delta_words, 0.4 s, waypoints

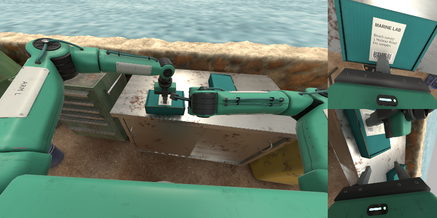R 132 380 390, 4 66 75, 4 -75 66, 70. L 7 453 454, 1 100 1, 100 -1 -5, 0. Base. Head 3 49. Camera 1436, 0 75 66, 100 0 0

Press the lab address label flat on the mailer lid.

R right 1 L left 36 up 61 near 4 tipaway 0 open 24 B500500500
